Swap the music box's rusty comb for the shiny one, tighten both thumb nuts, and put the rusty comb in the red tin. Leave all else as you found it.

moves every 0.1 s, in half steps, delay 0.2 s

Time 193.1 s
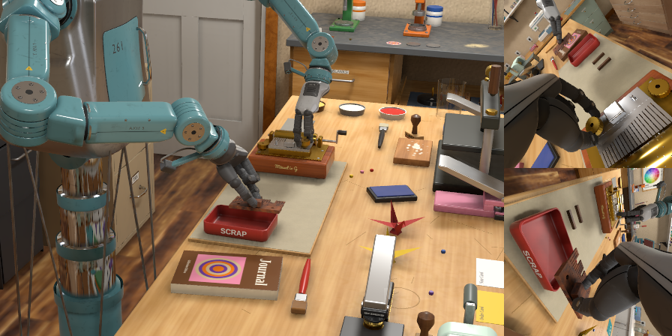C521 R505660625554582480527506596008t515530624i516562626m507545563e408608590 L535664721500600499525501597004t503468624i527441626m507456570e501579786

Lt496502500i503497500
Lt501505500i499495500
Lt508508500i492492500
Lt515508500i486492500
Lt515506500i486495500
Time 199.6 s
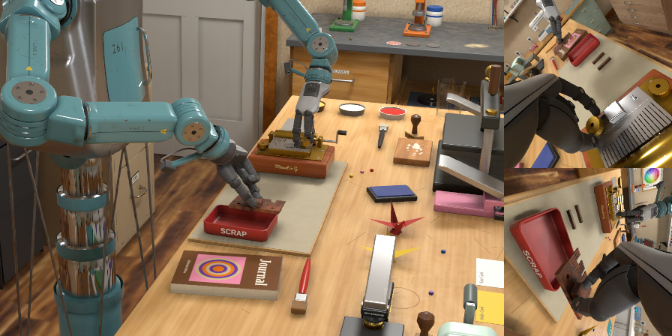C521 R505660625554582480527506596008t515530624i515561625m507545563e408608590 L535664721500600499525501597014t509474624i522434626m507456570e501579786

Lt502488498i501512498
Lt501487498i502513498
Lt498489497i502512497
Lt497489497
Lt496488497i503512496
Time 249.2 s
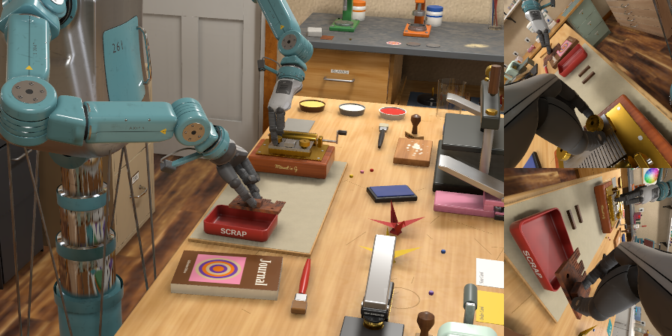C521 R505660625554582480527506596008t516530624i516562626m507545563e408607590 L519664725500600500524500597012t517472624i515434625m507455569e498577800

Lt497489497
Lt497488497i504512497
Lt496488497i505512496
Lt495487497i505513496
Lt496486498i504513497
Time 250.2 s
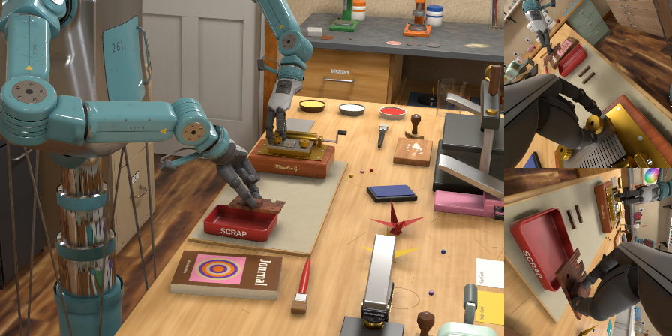C521 R505660625554582480527506596008t516530624i516562626m507545563e408607590 L519664725499600500524500597002t503465624i528440626m507455569e498577800

Lt497503500i503498499
Lt502506499i497494499
Lt509508499i490492500
Lt514507499i485493500
Lt513504500i487497500
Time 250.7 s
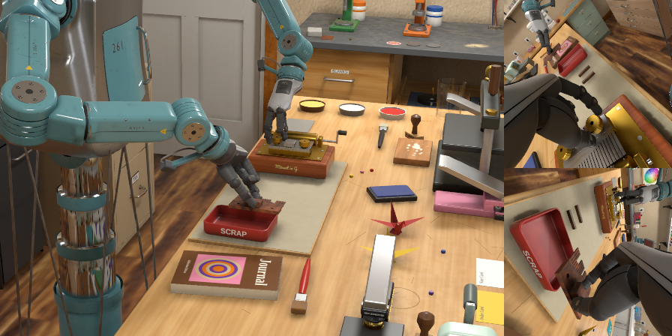C521 R505660625554582480527506596008t516530624i516562626m507545563e408607590 L519664725500600500524500597010t504470624i527434625m507455569e498577800

Lt508498500i493503500
Lt504491499i499510499
Lt501487498i501514498
Lt498489497i502512497
Lt497489497
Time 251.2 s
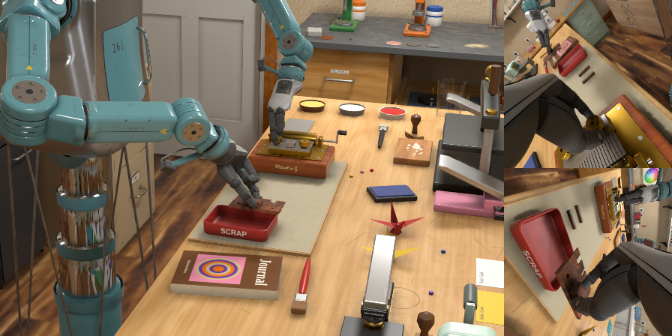C521 R505660625554582480527506596008t516530624i516562626m507545563e408607590 L519664725500600500524500597011t517471624i515435626m507455569e498577800

Lt497489497i504511497
Lt496488498i504512497
Lt496487498i505512497
Lt496486498i504513497
Lt497485497i504514496
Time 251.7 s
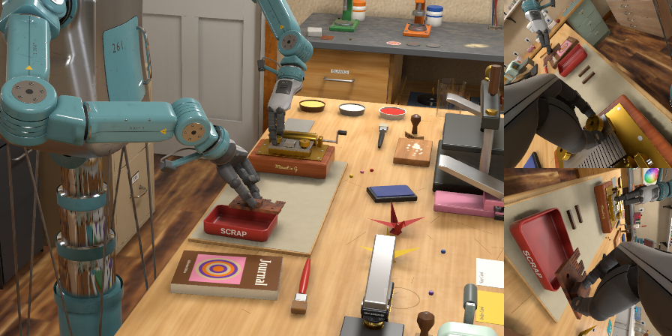C521 R505660625554582480527506596008t516530624i516562626m507545563e408607590 L519664725499600500524500597009t511470625i520436626m507455569e498577800

Lt499485497
Li500514497
Lt497498500i503503500
Lt495501500i504500500
Lt495502500i503498499
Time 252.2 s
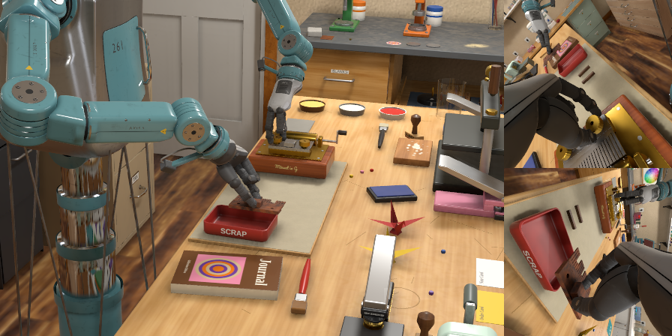C521 R505660625554582480527506596008t516530624i516562626m507545563e408607590 L519664725499600500524500597003t503465624i529440626m507455569e498577800

Lt499504500i499496500
Lt506507500i493493500
Lt513507500i487492500
Lt515506500i486495500
Lt510500499i490500499
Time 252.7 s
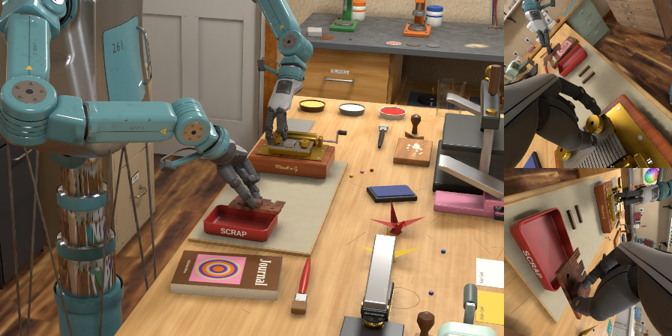C521 R505660625554582480527506596008t516530624i516562626m507545563e408607590 L519664725500600500524500597013t507472625i524433626m507455569e498577800

Lt505493499i497508499
Lt502488498i501513498
Lt498488498i502513498
hold
Lt497489497i503511497
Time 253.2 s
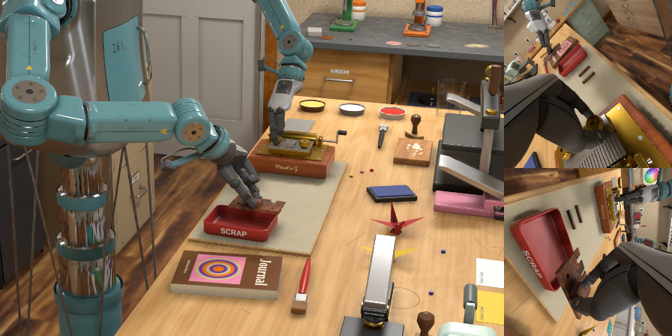C521 R505660625554582480527506596008t516530624i516562626m507545563e408607590 L519664725500600500524500597010t517471624i516435626m507455569e498577800

Lt497488497i504511497
Lt496487497i504512496
Lt496486497i504513496
Lt497485497i504513496
Lt499485498i503514497
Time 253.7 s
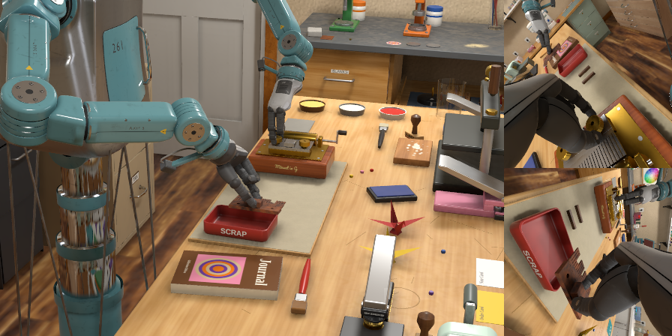C521 R505660625554582480527505596008t516530624i516562626m507545563e408607590 L519664725499600500524500597009t509469624i521436626m507455569e498577800

Lt501486498
Lt497497500i503503500
Lt496500500i503501500
Lt495501500i504499500
L500502500t497503499i501497499
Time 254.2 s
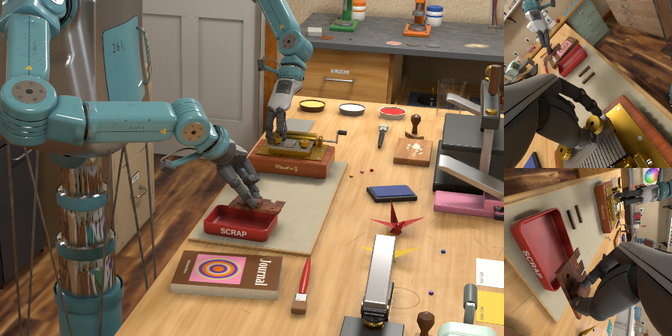C521 R505660625554582480527506596008t516530624i516562626m507545563e408607590 L519664725499600500524500597003t502466625i530440626m507455569e498577800

Lt503506499i496494499
Lt510508500i489492500
Lt515507500i485494500
Lt512503500i488498500
Lt507496499i494505499
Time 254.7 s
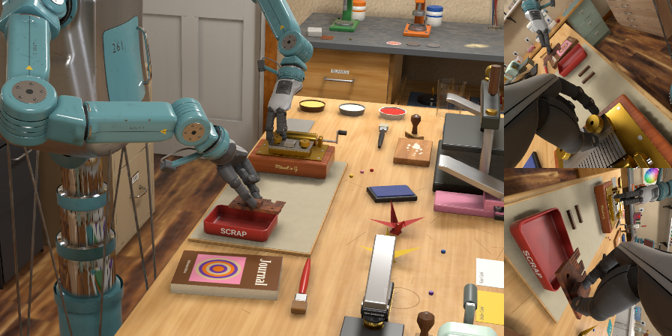C521 R505660625554582480527506596008t516530624i516562626m507545563e408607590 L519664725500600500524500597015t510473625i521432626m507455569e498578799

Lt503489498i500511498
Lt501487498i502513498
Lt498489498i502512498
Lt497489497i502511497
Lt496488497i503512497
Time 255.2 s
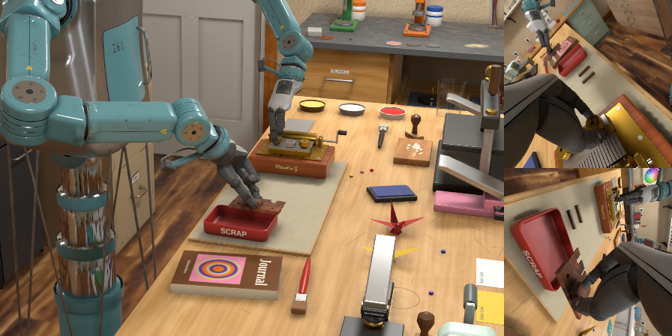C521 R505660625554582480527506596008t516530624i516562626m507545563e408607590 L519664725500600500524500597011t516471624i515435626m507455569e498578799

Lt497487497i505512496
Lt496487497i505512496
Lt497486498i505513497
Lt498485498i503513497
Lt500485498i502514497
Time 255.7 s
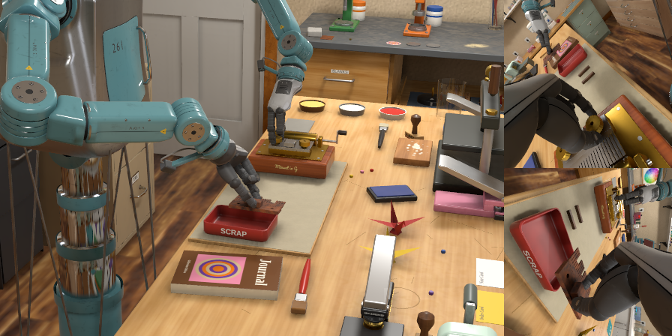C521 R505660625554582480527506596008t516530624i516562626m507545563e408607590 L519664725499600500524500597008t508469624i523437625m507455569e498578800

hold
Lt497498500i503502500
Lt496502500i504499500
Lt496503500i503497500
Lt500505500i498495500
